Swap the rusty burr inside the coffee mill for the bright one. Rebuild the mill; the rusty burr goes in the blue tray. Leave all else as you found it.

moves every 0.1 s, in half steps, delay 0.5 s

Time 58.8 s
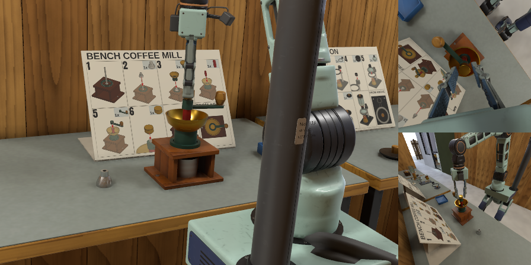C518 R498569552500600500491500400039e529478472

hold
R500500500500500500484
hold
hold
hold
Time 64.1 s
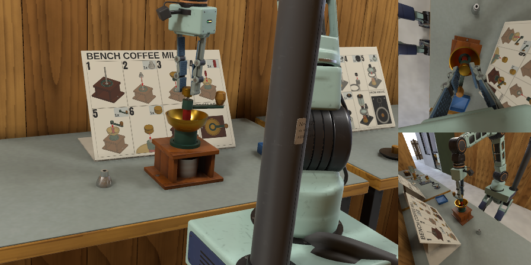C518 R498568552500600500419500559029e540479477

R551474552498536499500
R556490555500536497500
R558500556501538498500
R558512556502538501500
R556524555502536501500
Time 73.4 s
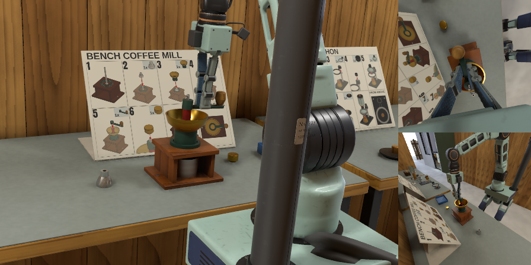C518 R508578557496600498548500412014e528480477

R500446500
R503440500
R519442494498496499500
R538456488500492497500
R563492481501488498500
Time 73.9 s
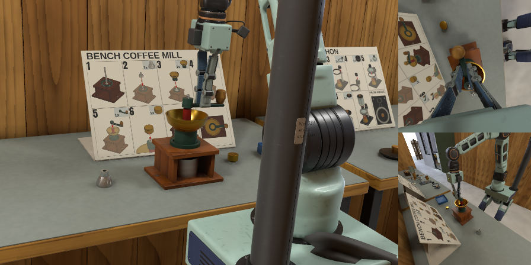C518 R508575557496600498548500412013e528480476

R580526474501484498500
R582554475502484497500
R571570477502484497500
R558582480501484496500
R548588485501484496500
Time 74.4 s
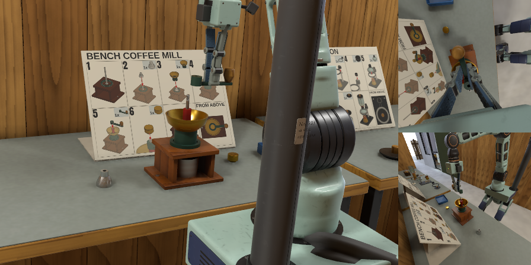C518 R513562555497600499551500414013e531478472

R538596488502482497500
R531598491501484498500
R523602492500484500500
R516600494500484500500
R511594495503484500500
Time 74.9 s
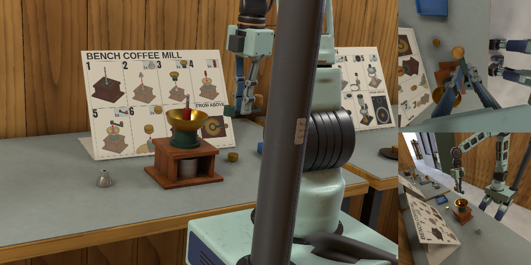C518 R533580549499600499564500423013e537476468

R506582499503486500500
R501562498
R500540500500498500500
R500524500
R500514500
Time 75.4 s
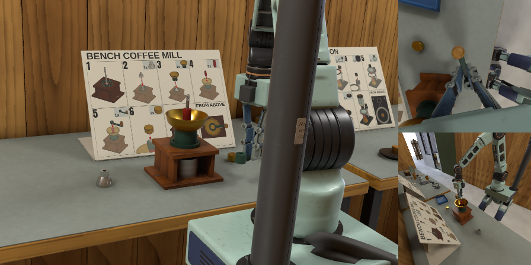C518 R539608547500600499575500434013e535480479

R500506500
hold
hold
R500502500499500502521
hold
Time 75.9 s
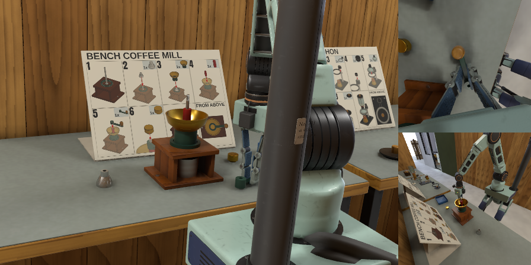C518 R540621547500600500578500438013e534485489

hold
hold
hold
hold
R501492498
R501476498
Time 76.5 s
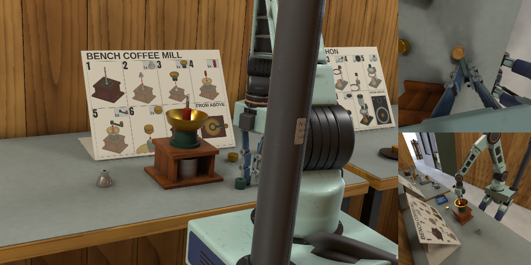C518 R540621547500600500578500438021e534486489

R500456500
R499440502
R497426500500494500500
R493410500500480500500
R483400503500470500500
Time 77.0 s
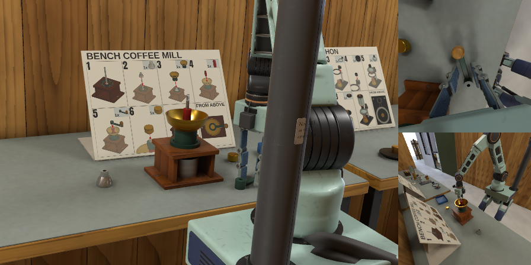C518 R540620547500600500578500438034e535486489

R475398504498468499500
R464400506498468499503
R451400507498466499500
R438408507500466500500
R430418509499468502500
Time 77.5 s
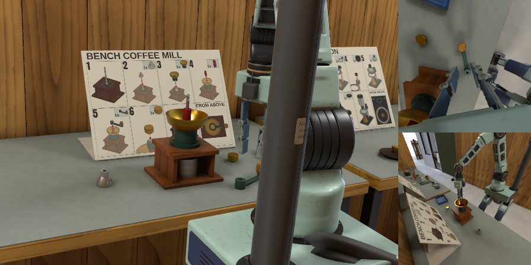C518 R539600547499600501584501446034e537479477

R419426510497468500500
R412438513498466499500
R406456511500468500500
R404478510499470502500
R423506508499474502500
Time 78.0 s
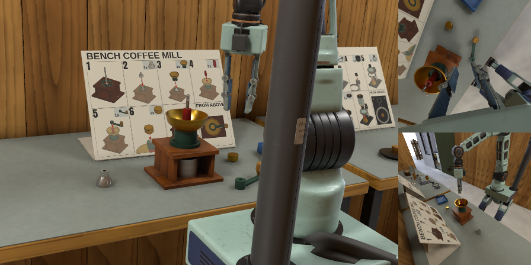C518 R526573549500600501596500474037e539475466

R455530507500480500500
R480530503502488501500
hold
hold
hold
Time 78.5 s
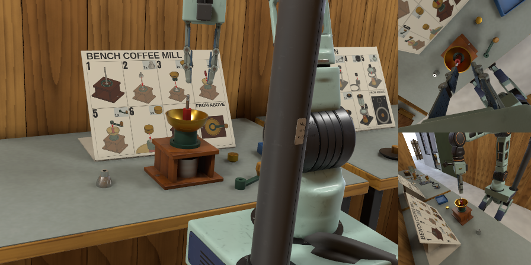C518 R502561551500600500600500503037e533477469

R500524500
R500550500
R502568501
R503572500
R501558498
